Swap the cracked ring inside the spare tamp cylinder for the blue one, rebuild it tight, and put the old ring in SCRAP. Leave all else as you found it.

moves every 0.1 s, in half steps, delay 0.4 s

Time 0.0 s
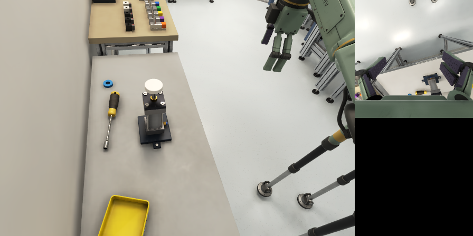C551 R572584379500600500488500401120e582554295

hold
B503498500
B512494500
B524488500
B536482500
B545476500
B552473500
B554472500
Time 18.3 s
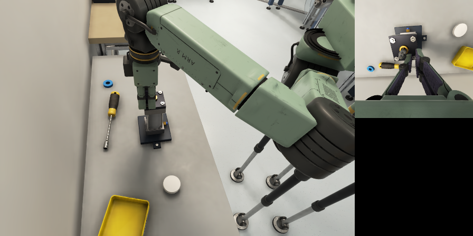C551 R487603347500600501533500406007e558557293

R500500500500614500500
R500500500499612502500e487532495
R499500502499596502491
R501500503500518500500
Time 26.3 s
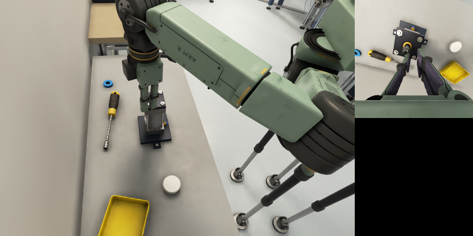C551 R487603346500600500528500404015e557560292

R501500503500434500500
R501500503500394500500e512460507
R500500500500388500500
R499500497500386500500
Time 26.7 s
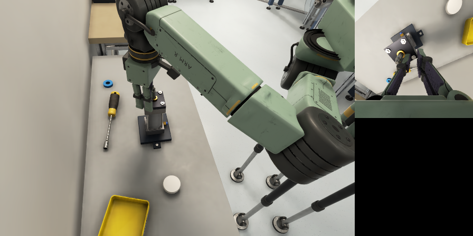C551 R487603346500600501458501409015e555565292

R499500497500404500503
R498500499500480500500
R501500498500564500500
R501500498502606501500e491534491
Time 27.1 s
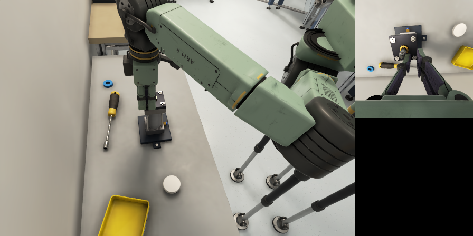C551 R487603346500600500533500406010e558557293

R500500500500612500500
R499500502500612500500
R501500503500598500492
R502500501500520500500
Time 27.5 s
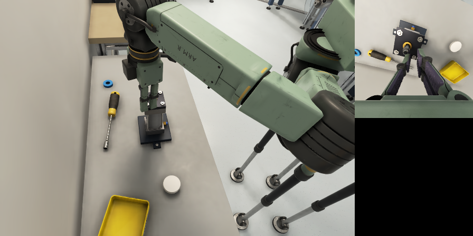C551 R487603346500600500538500407015e558558293

R501500503498436499500
R499500502498396499500
R498500499500388500500e514458508
R498500499500388500500
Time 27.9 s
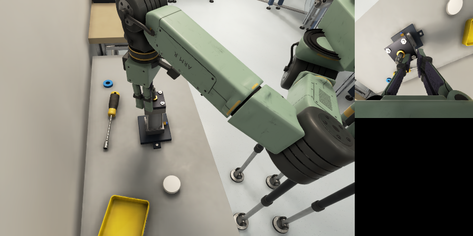C551 R487603346500600501459501409013e555565291

R498500499500402500508
R499500497500482500500
R502498496500564500500
R501500498500606500500
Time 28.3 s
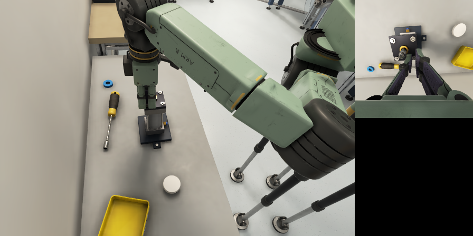C551 R487603347500600500533500406007e558557293

R499502502500614500500
R499500502499614502500e488530496
R500500500499596502491
R502500501500518500500
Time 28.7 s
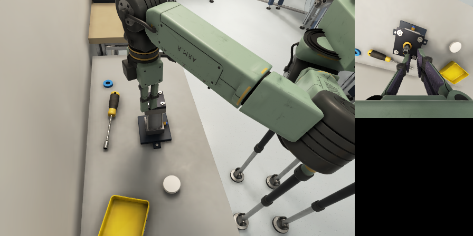C551 R487603346500600500539500408015e558558293

R501500503501436498500
R497500501500394500500
R498500499500386500500
R498500499500388500500e516458509
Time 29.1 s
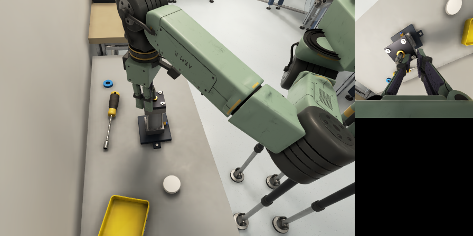C551 R487603346500600500459500409011e555565292

R498500499500394500500
R498500499500434500500
R498500499500476500500
hold
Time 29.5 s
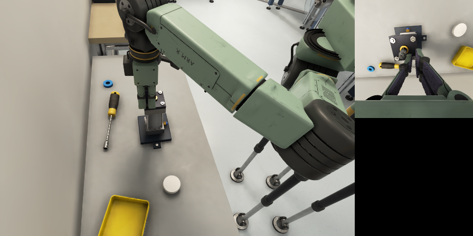C551 R487603347500600500522500402007e557560292

hold
R501500498500548500508
R502500496500596500500
R499500497499612502500
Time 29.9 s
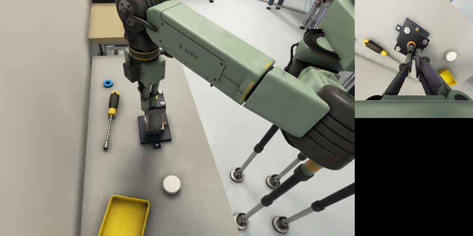C551 R487603347500600500568500426007e559554293

R500500500499612502500e487532495
R501500503500614500500
R501500503500598500492
R499500502498520499500
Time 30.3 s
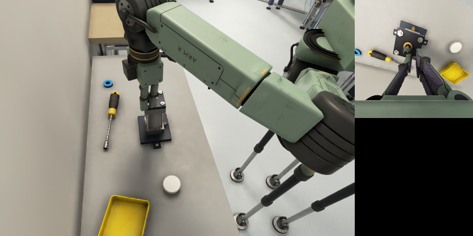C551 R487603346500600501529500404015e557561292

R499500502498432499500
R499500502500394500500
R498500499500388500500e518458505
R498500499500386500500
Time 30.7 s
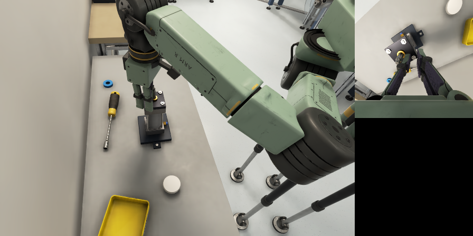C551 R487603346500600501458501409014e555565292

R499500497500402500508
R499500497500482500500
R501500498500566500500
R501500498500604500500
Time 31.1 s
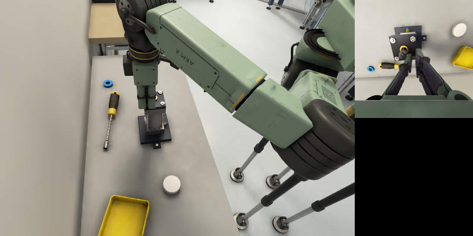C551 R487603347500600500522500403007e557559292

R500500500499612502500
R499500502499612502500
R499500502500598500491e489524499
R502500501500518500500
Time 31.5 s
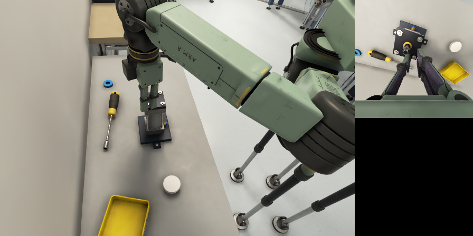C551 R487603346500600500538500408016e558558292

R501500503500436500500
R500500500498394499500
R498500499500386500500
R498500499500384500500
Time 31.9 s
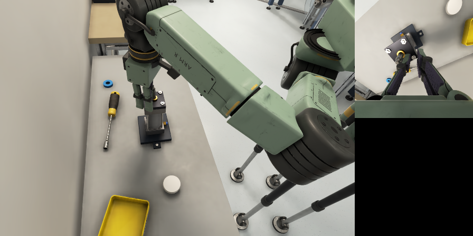C551 R487603346500600500460500408015e555565291

R499500497500402500508e514462508
R499500497500480500500
R501500498500566500500
R501500498500606500500
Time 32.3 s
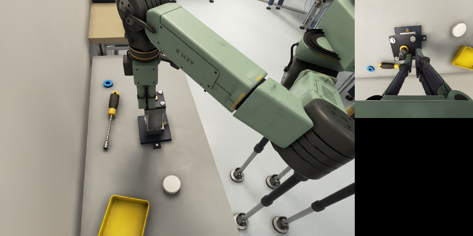C551 R487603347500600500533500405007e558558293

R500500500500612500500
R499500502500614500500
R499500502500598500492
R501500503500518500500e499498502
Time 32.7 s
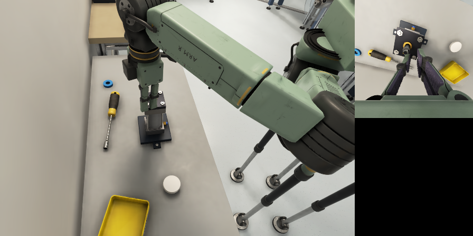C551 R487603346500600500538500408015e558558292

R501500503500434500500
R500500500498394499500
R498500499500386500497
R498500499500386500500
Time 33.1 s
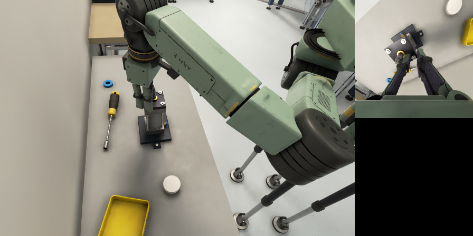C551 R487603346500600501458501409014e555565292

R499500497500404500508
R499500497500484500500
R501500498500566500500e496516495
R500500500500606500500
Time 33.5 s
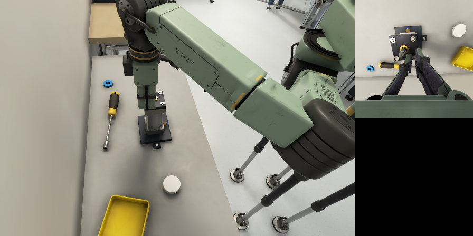C551 R487603347500600500523500403007e557560292

R500498500499612502500
R500500500499614502500
R500502500500596500491
R501500503498520499500
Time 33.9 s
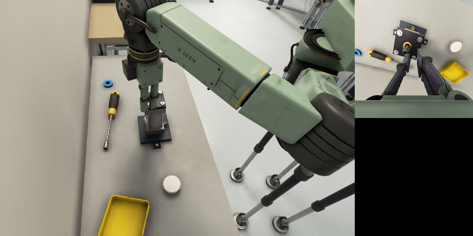C551 R487603346500600501529500404016e557560292

R501500503498436499500
R499498502500394500500e513462505
R498500499500386500500
R498498499500386500500
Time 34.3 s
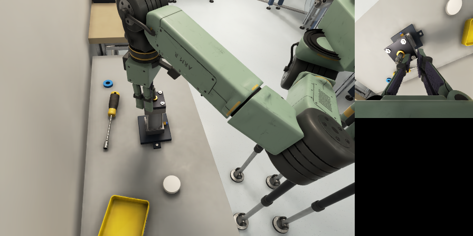C551 R487603346500600501458501409014e555566292

R499498497500402500508
R499498497500482500500
R501498498500566500500
R500502500500606500500e490532493
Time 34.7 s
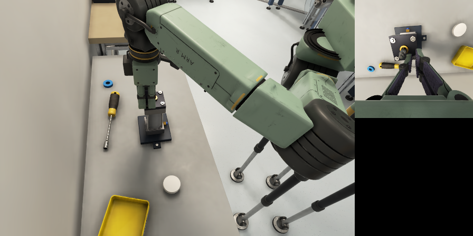C551 R487603347500600500522500403007e557560292

R500502500499612502500
R500500500499614502500
R500500500500598500491
R501500503498520499500
